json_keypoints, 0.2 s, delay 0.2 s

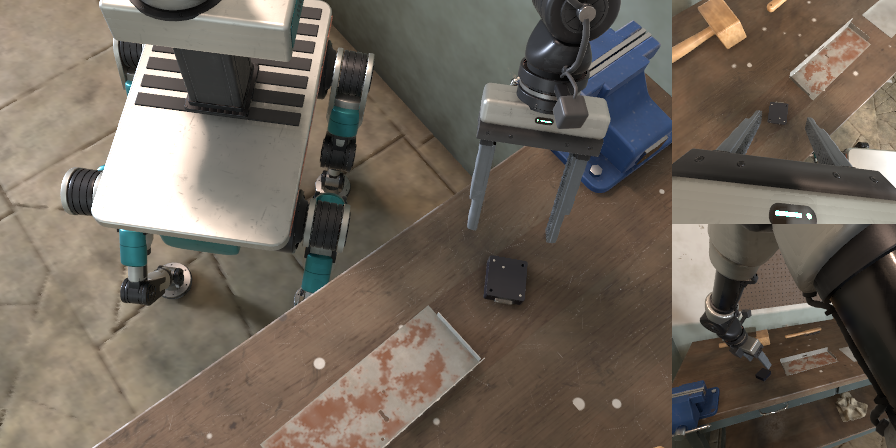R 333 489 992, 48 2 -88, -6 -100 -5, 82. Camera 690 327 1742, -40 -6 -92, -15 99 0
{"arm": {"points": [274.7, 486.6, 1097.5, 335.4, 539.5, 995.1, 329.8, 438.2, 989.8]}}

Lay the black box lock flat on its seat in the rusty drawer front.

{"arm": {"points": [271.6, 504.8, 1071.4, 332.3, 553.4, 966.8, 328.4, 451.9, 966.7]}}
